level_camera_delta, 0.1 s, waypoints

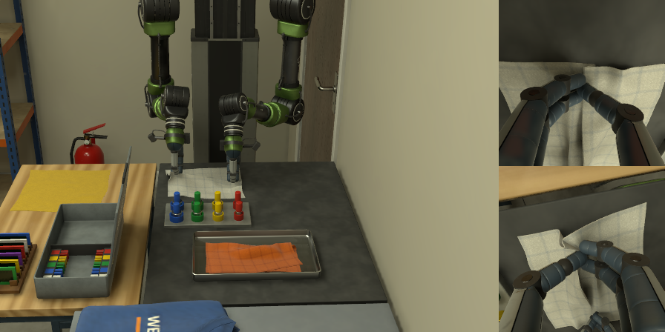R -212 1003 1872, 0 100 1, 1 -1 100, 0, tips 0 -3 140, 12 6 144, -12 3 145. L -31 1030 1882, 0 100 1, 2 1 -100, 0, tips 0 3 145, 12 -4 147, -12 -5 147. Base. Camera 1868, 1 46 89, 100 -2 0

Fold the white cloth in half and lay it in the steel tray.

R500500499499500500500t500517491i500484492m500481490 L500505500499499500500t500472481i500524486m500525486 B500500500
